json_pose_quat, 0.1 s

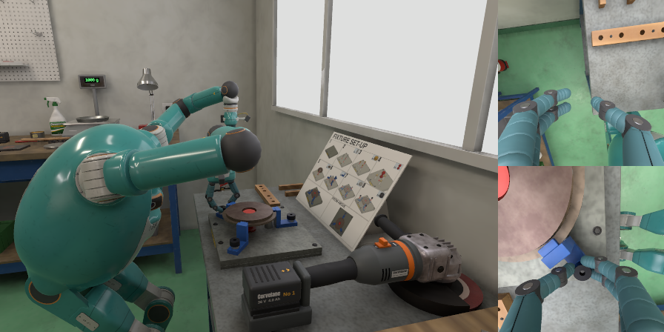R 358 -6 60, 1 -1 -100, -100 -9 -1, 13, tips 0 -16 144, 12 8 144, -12 19 147. L 396 357 190, 0 0 -100, -1 -100 0, 29, tips 0 23 145, 12 -23 147, -12 -22 146. Base. Camera 380 -960 455, 7 96 -26, 100 -7 -1
{"right": {"position": [0.358, -0.006, 0.060], "rotation": [0.001, 0.740, -0.673, 0.009], "gripper": 0.013, "thumb": [0.000, -0.016, 0.144], "index": [0.012, 0.008, 0.144], "middle": [-0.012, 0.019, 0.147]}, "left": {"position": [0.396, 0.357, 0.190], "rotation": [0.000, 1.000, -0.006, -0.001], "gripper": 0.029, "thumb": [0.000, 0.023, 0.145], "index": [0.012, -0.023, 0.147], "middle": [-0.012, -0.022, 0.146]}, "base": [0.000, 0.000, 0.000]}

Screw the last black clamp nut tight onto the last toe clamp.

{"right": {"position": [0.357, -0.001, 0.061], "rotation": [-0.003, 0.739, -0.674, 0.007], "gripper": 0.001, "thumb": [0.000, -0.010, 0.142], "index": [0.012, 0.007, 0.143], "middle": [-0.012, 0.012, 0.145]}, "left": {"position": [0.395, 0.358, 0.194], "rotation": [0.001, 1.000, -0.006, -0.001], "thumb": [0.000, 0.024, 0.145], "index": [0.012, -0.023, 0.146], "middle": [-0.012, -0.022, 0.147]}}
